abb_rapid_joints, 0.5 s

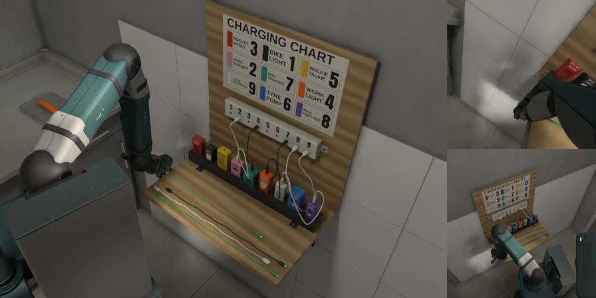R joints 63 64 121 -44 18, 286 -394 829, 19 3 -98, 22 -98 1, 0, tips 12 43 125, 19 48 125, 6 44 69. Torso joints 784. Base. Camera -750 114 1989, 59 -45 -67, -61 -79 0
MoveAbsJ [63.3,63.5,121.2,-43.6,17.5], vmax, fine, tool0;
g_MoveTo 0.0;
Set_thumb [12.0,43.3,124.8];
Set_index [18.6,47.5,124.5];
Set_middle [5.8,43.6,68.7];
Set_torso [784.3];
Set_base [0.0,0.0,0.0];

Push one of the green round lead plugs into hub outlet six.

MoveAbsJ [63.2,63.7,121.4,-43.8,18.2], vmax, fine, tool0;
Set_thumb [16.4,55.9,120.8];
Set_index [19.5,37.7,120.7];
Set_middle [6.5,43.9,64.2];
